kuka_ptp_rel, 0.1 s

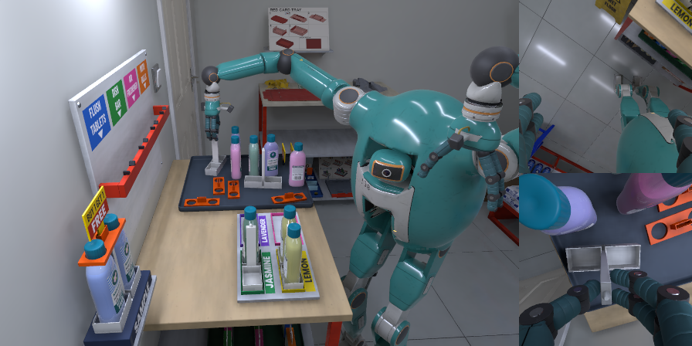R joints 71 112 -73 81 113 -80 -57, 349 -637 146, 2 2 -100, 73 68 3, 9, tips 0 -13 145, 12 13 146, -12 13 147. L joints 14 134 31 123 -38 88 -42, 270 255 316, 0 0 -100, 0 -100 0, 126, tips 0 75 145, 12 -74 147, -12 -74 147. Torso joints 469. Base. Camera 956 521 676, -51 -72 -47, -81 58 0

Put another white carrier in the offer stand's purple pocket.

R: GRIP(0.0)
R: SET_thumb({thumb_x 0.0, thumb_y 5.5, thumb_z -3.2})
R: SET_index({index_x 0.0, index_y -3.3, index_z -2.1})
R: SET_middle({middle_x 0.0, middle_y -4.3, middle_z -2.1})
